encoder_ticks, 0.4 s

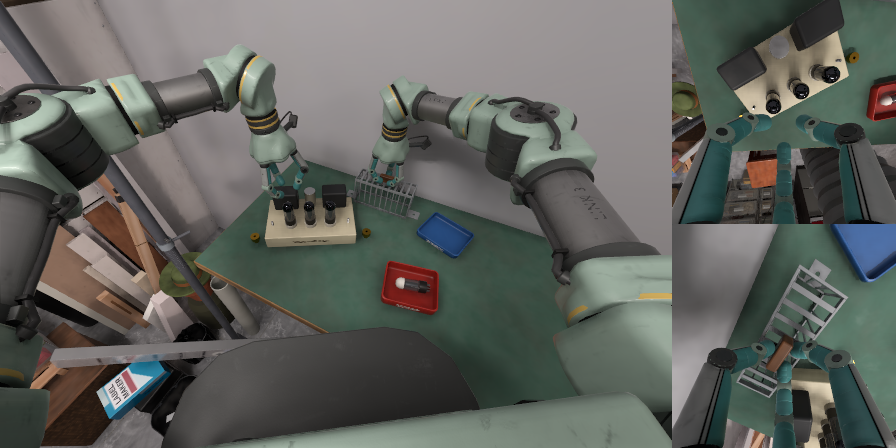R joints 91 20 -106 50 -111 90 36, 664 -214 113, 8 -5 -100, -84 53 -9, 19, tips 0 -21 147, 14 8 146, -14 8 147. L joints 96 18 -95 75 -111 101 -66, 568 63 196, -2 -11 -99, -1 -99 11, 33, tips 0 24 147, 21 -12 147, -21 -12 146. Torso joints 437. Base. Head -6 50. Camera 95 -3 608, 64 -7 -77, -11 -99 0
3079,2274,844,2618,788,3078,2455,19,0,-21,147,14,8,146,-14,8,147,3137,2252,968,2896,790,3198,1296,33,0,24,147,21,-12,147,-21,-12,146,437,0,0,2048,1978,2618

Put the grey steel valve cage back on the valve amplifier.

3074,2268,845,2600,791,3077,2443,1,0,-20,147,8,5,147,-8,5,147,3087,2359,998,2944,786,3168,1478,33,0,24,147,22,-12,146,-22,-12,146,437,0,0,2048,1977,2618
